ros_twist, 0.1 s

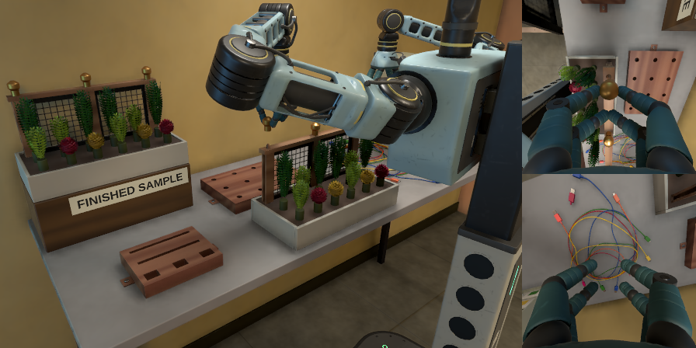R 362 -319 249, -1 1 -100, 42 91 0, 30, tips 19 -23 131, 19 23 131, -19 23 131, -19 -24 131. L 367 201 275, 0 1 -100, 98 -18 0, 18, tips 18 17 130, 19 -17 131, -19 -6 126, -19 5 127. Base. Camera -248 900 552, 63 -66 -41, -73 -69 0

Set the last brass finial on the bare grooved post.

right_twist: {linear: {x: 0.000, y: 0.000, z: 0.000}, angular: {x: 0.00, y: 0.00, z: 0.00}}
right_gripper: {position: 0.030}
right_thumb: {thumb_x: 0.000, thumb_y: 0.000, thumb_z: 0.000}
right_index: {index_x: 0.000, index_y: 0.000, index_z: 0.000}
right_middle: {middle_x: 0.000, middle_y: 0.000, middle_z: 0.000}
right_ring: {ring_x: 0.000, ring_y: 0.000, ring_z: 0.000}
left_twist: {linear: {x: 0.000, y: -0.001, z: -0.067}, angular: {x: -0.03, y: -0.02, z: 0.04}}
left_gripper: {position: 0.003}
left_thumb: {thumb_x: 0.000, thumb_y: 0.000, thumb_z: 0.000}
left_index: {index_x: 0.000, index_y: 0.000, index_z: 0.000}
left_middle: {middle_x: 0.000, middle_y: 0.000, middle_z: 0.000}
left_ring: {ring_x: 0.000, ring_y: 0.000, ring_z: 0.000}
cmd_vel: {linear: {x: 0.000, y: 0.000}, angular: {z: 0.00}}
